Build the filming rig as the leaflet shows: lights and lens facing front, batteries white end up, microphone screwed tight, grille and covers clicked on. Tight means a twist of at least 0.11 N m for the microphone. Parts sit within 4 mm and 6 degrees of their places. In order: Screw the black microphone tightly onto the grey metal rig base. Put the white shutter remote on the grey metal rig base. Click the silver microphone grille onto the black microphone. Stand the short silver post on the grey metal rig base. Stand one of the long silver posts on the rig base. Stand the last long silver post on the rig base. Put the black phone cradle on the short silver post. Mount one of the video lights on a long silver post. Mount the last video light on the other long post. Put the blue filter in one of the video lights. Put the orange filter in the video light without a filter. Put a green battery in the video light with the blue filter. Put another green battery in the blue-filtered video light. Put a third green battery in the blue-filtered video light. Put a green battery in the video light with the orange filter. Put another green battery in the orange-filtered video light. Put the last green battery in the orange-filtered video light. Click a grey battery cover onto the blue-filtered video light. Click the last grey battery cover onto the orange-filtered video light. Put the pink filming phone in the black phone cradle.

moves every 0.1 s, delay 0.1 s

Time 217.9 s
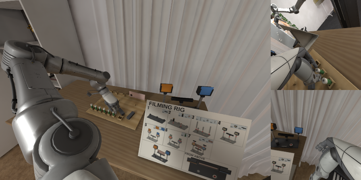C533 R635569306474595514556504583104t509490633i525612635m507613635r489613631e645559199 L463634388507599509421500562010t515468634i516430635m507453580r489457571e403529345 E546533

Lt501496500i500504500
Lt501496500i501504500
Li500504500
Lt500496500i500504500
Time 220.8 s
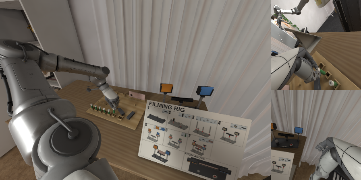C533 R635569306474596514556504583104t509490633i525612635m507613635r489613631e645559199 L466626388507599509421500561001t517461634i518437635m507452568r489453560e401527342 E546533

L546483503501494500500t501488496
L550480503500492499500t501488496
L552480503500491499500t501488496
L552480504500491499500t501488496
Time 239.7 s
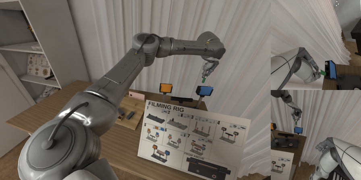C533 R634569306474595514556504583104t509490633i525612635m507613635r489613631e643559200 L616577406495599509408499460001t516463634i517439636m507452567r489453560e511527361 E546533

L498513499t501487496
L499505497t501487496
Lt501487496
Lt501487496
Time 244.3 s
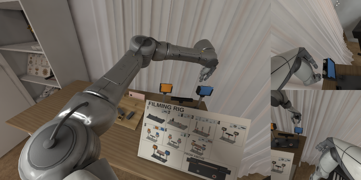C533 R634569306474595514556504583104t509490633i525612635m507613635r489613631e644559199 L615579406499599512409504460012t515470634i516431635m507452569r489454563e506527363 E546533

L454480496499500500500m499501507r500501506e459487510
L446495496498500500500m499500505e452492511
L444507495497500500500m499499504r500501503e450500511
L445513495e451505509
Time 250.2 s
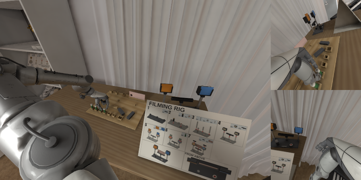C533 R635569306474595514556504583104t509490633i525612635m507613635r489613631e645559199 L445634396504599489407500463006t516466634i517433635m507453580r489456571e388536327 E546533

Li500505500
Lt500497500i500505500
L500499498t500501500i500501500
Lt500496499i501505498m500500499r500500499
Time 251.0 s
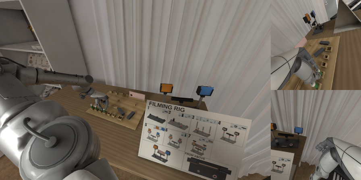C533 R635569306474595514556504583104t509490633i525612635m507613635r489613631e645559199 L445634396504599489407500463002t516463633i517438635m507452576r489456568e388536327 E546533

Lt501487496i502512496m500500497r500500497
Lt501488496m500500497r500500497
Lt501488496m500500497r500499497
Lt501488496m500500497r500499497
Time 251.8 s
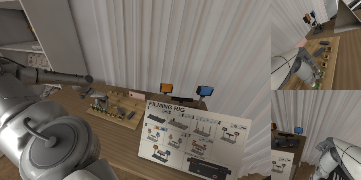C533 R635569306474595514556504583104t509490633i525612635m507613635r489613631e645559199 L445634396504599489407500463002t516463633i518438635m507452569r489455561e388536327 E546533

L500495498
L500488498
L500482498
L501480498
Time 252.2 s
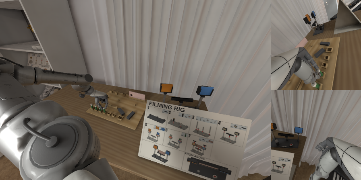C533 R635569306474595514556504583104t509490633i525612635m507613635r489613631e645559199 L444631396504599489407500463002t516463633i518438635m507451568r489454560e387535325 E546533

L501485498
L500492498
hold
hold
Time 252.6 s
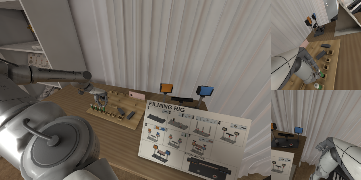C533 R635569306474595514556504583104t509490633i525612635m507613635r489613631e645559199 L444627396504599489407500463002t516463633i518438635m507451568r489454560e386535324 E546533

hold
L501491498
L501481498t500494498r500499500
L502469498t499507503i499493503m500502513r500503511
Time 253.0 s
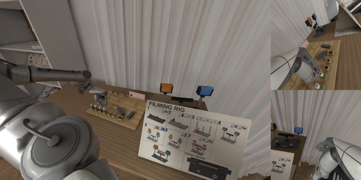C533 R635569306474595514556504583104t509490633i525612635m507613635r489613631e645559199 L445623396504599489407500463000t518457632i519445633m507451568r489454560e385535322 E546533

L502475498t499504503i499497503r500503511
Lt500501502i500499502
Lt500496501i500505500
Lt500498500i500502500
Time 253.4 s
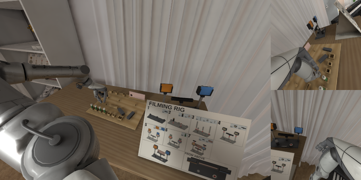C533 R635569306474595514556504583104t509490633i525612635m507613635r489613631e645559199 L445617396504599489407500463000t517459635i518442636m507453580r489457571e384534320 E546533

L499503498t499503500i499494500
L499508498t499507499i499490499
L499516499t498510500i498487500
L499522499t499508500i499491500
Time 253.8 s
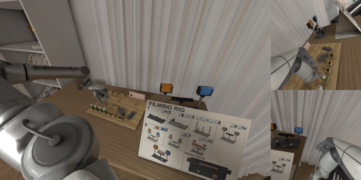C533 R635569306474595514556504583104t509490633i525612635m507613635r489613631e645559200 L445621396504599489407500463006t516465634i517434635m507453581r489457571e385534322 E546533

L499521498
L499515498
L500508498
hold
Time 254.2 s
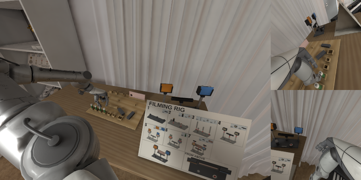C533 R635569306474595514556504583104t509490633i525612635m507613635r489613631e645559199 L444628396504599489407500463012t515470634i516430636m507453581r489457571e387535325 E546533

hold
L500499498
hold
L500504498
L501511498
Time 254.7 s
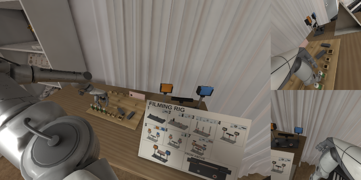C533 R635569306474595514556504583104t509490633i525612635m507613635r489613631e645559199 L444629396504599489407500463012t515470634i516429636m507453581r489457571e387535325 E546533

L501514498501500500500
L500512497
L500507497
hold
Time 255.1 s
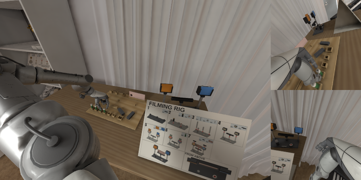C533 R635569306474595514556504583104t509490633i525612635m507613635r489613631e645559199 L445634396504599489407500463012t515470634i516429636m507453581r489457571e388535327 E546533

hold
L500499498t500498500i500501500
Lt501495500i500505500
Lt501494500i500505500
Lt501495500i501506500
Lt501495500i501506500
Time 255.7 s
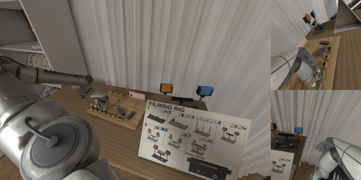C533 R635569306474595514556504583104t509490633i525612635m507613635r489613631e645559199 L445634396504599489407500463005t516465634i517434636m507453580r489457571e388535328 E546533

Lt501495500i501506500
Lt500496499i500504499
Lt501491496i501509496m500500497r500500498
Lt501486494i502514494r500500497
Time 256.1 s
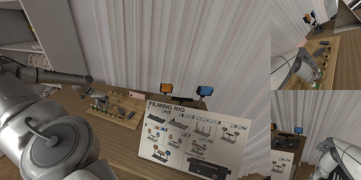C533 R635569306474595514556504583104t509490633i525612635m507613635r489613631e645559199 L445634396504599490407500463002t516463635i517437636m507453580r489457571e388535328 E546533

Lt501486495m500500496r500500497
Lt501486495m500500497r500500497
Lt501486496m500500497r500500497
Lt501486496m500500497r500500497
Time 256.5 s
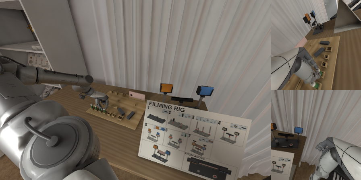C533 R635569306474595514556504583104t509490633i525612635m507613635r489613631e645559199 L445634396504599490407500463001t516462634i517438635m507453576r489457567e388535328 E546533

Lt501486496m500500497r500499497
Lt501486495m500500497r500499497
Lt501486495m500500497r500499497
Lt501486495m500500497r500499498
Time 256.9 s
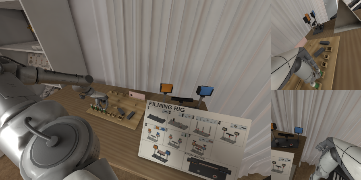C533 R635569306474595514556504583104t509490633i525612635m507613635r489613631e645559199 L445634396504599489407500463001t516462634i517438635m507453572r489456563e388535328 E546533

L500494498t501486496m500500497r500499498
L500487498t501486496m500499497r500499499
L500482498t501486496r500499499
L501480498t501486495
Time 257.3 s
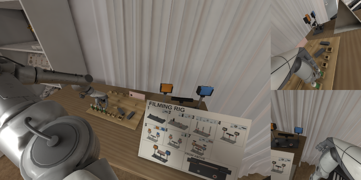C533 R635569306474595514556504583104t509490633i525612635m507613635r489613631e645559199 L444631396504599490407500463001t516462634i517438635m507452568r489454561e387534325 E546533

L501486498t501486495
L500493498t501486495
L500498498t501487496
Lt501487496
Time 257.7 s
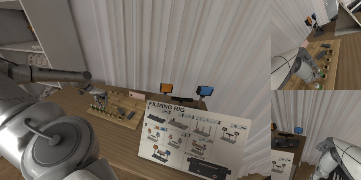C533 R635569306474595514556504583104t509490633i525612635m507613635r489613631e645559199 L445627396504599490407500463001t517462634i517437635m507451568r489454560e386534324 E546533

Lt501487496
L500493498t501486495
L501485498t501486495
L502472498t501486496
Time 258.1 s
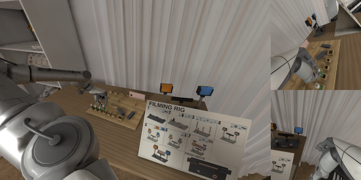C533 R635569306474595514556504583104t509490633i525612635m507613635r489613631e645559199 L445624396504599490407500463001t517462634i517437635m507451568r489454560e386534322 E546533

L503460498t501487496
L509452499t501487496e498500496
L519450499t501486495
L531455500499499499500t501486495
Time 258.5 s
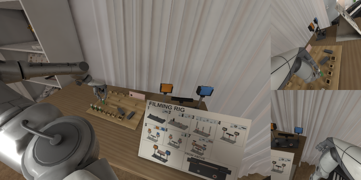C533 R635569306474595514556504583104t509490633i525612635m507613635r489613631e645559200 L449606396504599490407500463001t516462634i517438635m507451568r489454560e384533318 E546533

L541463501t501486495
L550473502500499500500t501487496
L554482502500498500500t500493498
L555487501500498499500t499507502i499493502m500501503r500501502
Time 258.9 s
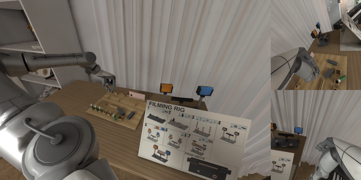C533 R635569306474596514556504583104t509490633i525612635m507613635r489613631e645559200 L468594398504599489408500461000t518456632i518444633m507452568r489454560e388530325 E546533

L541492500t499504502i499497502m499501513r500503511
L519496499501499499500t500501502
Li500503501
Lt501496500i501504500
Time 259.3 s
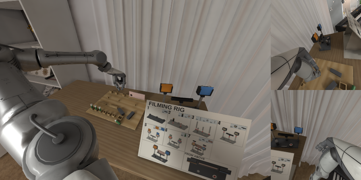C533 R635569306474595514556504583104t509490633i525612635m507613635r489613631e644559199 L478592398505599490409501459000t517458634i517441636m506453580r489457571e392528330 E546533

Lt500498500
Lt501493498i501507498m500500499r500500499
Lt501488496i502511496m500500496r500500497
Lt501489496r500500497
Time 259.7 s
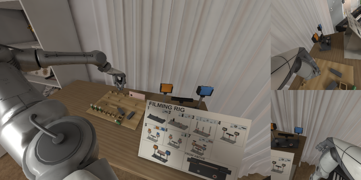C533 R635569306474595514556504583104t509490633i525612635m507613635r489613631e644559199 L478592398506599490409501459000t518456634i518444635m506453579r489457570e392528330 E546533

Lt500496499i500503499m500500497r500500497
L499501500501499500500t501497499m501500497r500500497
L498506505501496499500i500503499m501500497r500499497
L497512510502493498500m500500497
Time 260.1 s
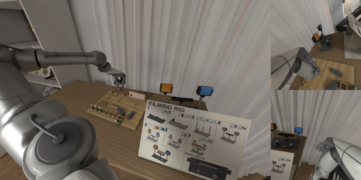C533 R635569306474595514556504583104t509490633i525612635m507613635r489613631e645559199 L478593399506599491410502457000t517456634i518443636m507452574r489456565e392528330 E546533

L495518514504490497500t501497499m500500499
L493523517505488496500e506494506
L491526518506486495500e508492507
L489528516507487493500e508492507
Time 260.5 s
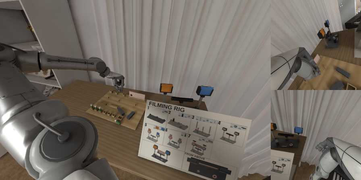C533 R635569306474595514556504583104t509490633i525612635m507613635r489613631e645559199 L476601406512599496417508445000t517456634i518443636m507452573r489456565e392527331 E546533

L488528511507489491500e507494507
L488528504506491488500r500500501e508494508
L488527495505493486500e508494508
L489524485503496485500e508496509
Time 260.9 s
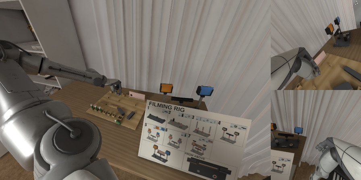C533 R635569306474595514556504583104t509490633i525612635m507613635r489613631e645559199 L472614410528596507429526434000t517456634i518443636m507452573r489456565e395523331 E546533

L491520474499500483500i501503499e508497509
L492517464496503482500e508499510
L493513457493504481500e507501510
L493507454491505482500i500503499e508500511
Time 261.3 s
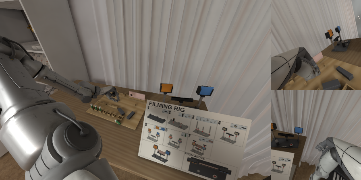C533 R635569306474595514556504583104t509490633i525612635m507613635r489613631e645559199 L469620397550587503436539434000t517456634i519443636m507452573r489456566e397520332 E546533

L492503453489506483500
L492500456488506484500
L493498461489506487500
L494497469491505490500
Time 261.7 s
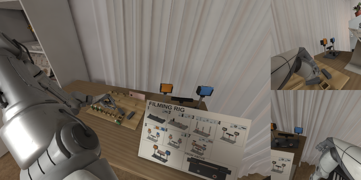C533 R635569306474595514556504583104t509490633i525612635m507613635r489613631e645559199 L466620380567573487440543432000t517456634i518443636m507452573r489456566e398519333 E546533

L496497479493503493500
L498498489496502496500
L499499495
hold
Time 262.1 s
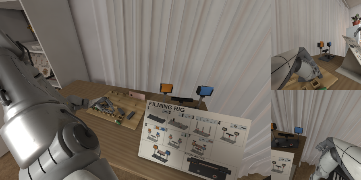C533 R635569306474595514556504583104t509490633i525612635m507613635r489613631e645559199 L465619374571568480441542432000t517456634i518443636m507452573r489456566e398519334 E546533

Lt500497499i500502499
hold
hold
Li501503499
L500500499
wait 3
L501506498t500499499i500502499m500500501
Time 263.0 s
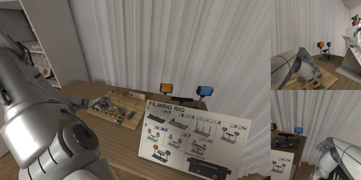C533 R635569306474595514556504583104t509490633i525612635m507613635r489613631e645559199 L465619374571567480440542432000t517456634i518443635m507452573r489456566e398520334 E546533

L501513498t499504499i499496500m500501503r500500502
L501521498t498511500i498489501m500501506r500501505
L501525498t498512501i498488501m500500506r500501505
L501528498500500500500i499491500m500500502
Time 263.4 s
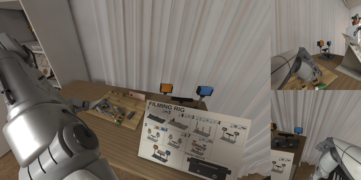C533 R635569306474595514556504583104t509490633i525612635m507613635r489613631e645559200 L466626374571567480440542432002t516463634i517436636m507453578r489457569e399525339 E546533

L501528498m500500501
L501522498t500501500
L500515498
L500508499
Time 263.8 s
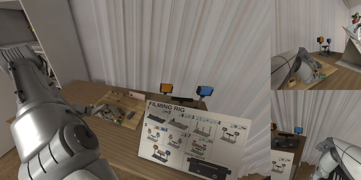C533 R635569306474596514556504583104t509490633i525612635m507613635r489613631e645559199 L466636374571567480441542432011t515469634i517430636m507453580r489457571e401533345 E546533

hold
hold
hold
L504503497
L508506496
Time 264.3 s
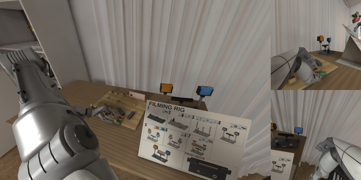C533 R635569306474595514556504583104t509490633i525612635m507613635r489613631e645559199 L466638374571567480441542432011t515469634i517430636m507453580r489457571e401534345 E546533

L511509495
L511509495t500499500
L510509496
L509508496
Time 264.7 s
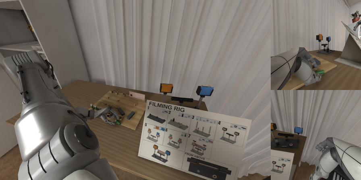C533 R635569306474595514556504583104t509490633i525612635m507613635r489613631e645559199 L470642372571567480441542432011t515468634i517430636m507453580r489457571e403538348 E546533

L506505497
Lt500501500
hold
hold
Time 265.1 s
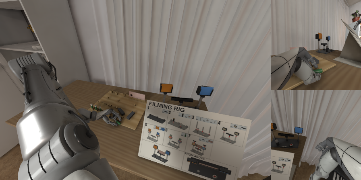C533 R635569306474595514556504583104t509490633i525612635m507613635r489613631e645559200 L472643372571567480441542432008t516466634i517430636m507453580r489457571e403539349 E546533

Lt500499501i500502500
Lt500498500i500504500
Lt500497500
Lt500497500i500504500
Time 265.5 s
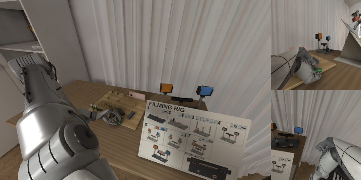C533 R635569306474595514556504583104t509490633i525612635m507613635r489613631e645559200 L472644372571567480440542432005t516464634i517432636m507453580r489457571e403539348 E546533

Li500504500
Lt501497500i501505500
Lt500498499i500503499
Lt501492498i501508497m500500498r500499498
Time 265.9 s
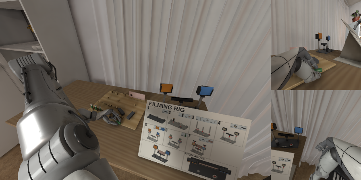C533 R635569306474595514556504583104t509490633i525612635m507613635r489613631e645559199 L472644372571567480441542432002t516462634i517435636m507453580r489457571e403539348 E546533

Lt502487496i502514495m500500496r500500497
Lt501485495i502515495r500500497
Lt501485495m500500497r500500497
Lt501485495m500500497r500500497
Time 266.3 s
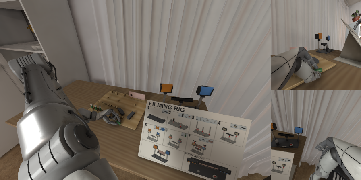C533 R635569306474595514556504583104t509490633i525612635m507613635r489613631e645559199 L472644372571567480441542432000t517461634i517437635m507453576r489456567e403539348 E546533

Lt501485495m500500497r500500497
Lt501485495m500500497r500499497
Lt501485495m500500497r500499497
Lt501485495m500500497r500499497
